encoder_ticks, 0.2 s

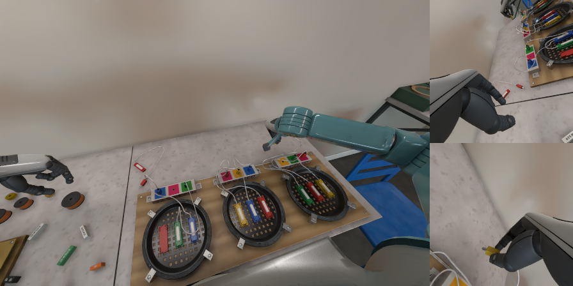R joints 59 67 -61 126 30 -89 49, 479 -367 104, -2 -41 -91, 100 -5 0, 1, tips 16 35 124, 16 58 126, 7 45 65. L joints 100 84 -92 112 111 -58 -37, 438 329 169, 0 0 -100, -50 86 0, 14, tips 15 -26 124, 15 -67 126, 6 -44 74. Torso joints 264. Base. Head -16 48. Camera 161 -22 525, 64 -18 -74, -27 -96 0
2724,2806,1351,3479,2387,1036,2611,1,16,35,124,16,58,126,7,45,65,3190,2998,997,3327,3315,1392,1621,14,15,-26,124,15,-67,126,6,-44,74,264,0,0,2048,1868,2593

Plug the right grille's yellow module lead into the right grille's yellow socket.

2716,2803,1311,3512,2302,987,2570,0,16,43,122,17,50,123,7,44,65,3190,2998,997,3326,3315,1392,1621,13,15,-27,124,16,-67,125,6,-44,74,264,0,0,2048,1869,2593
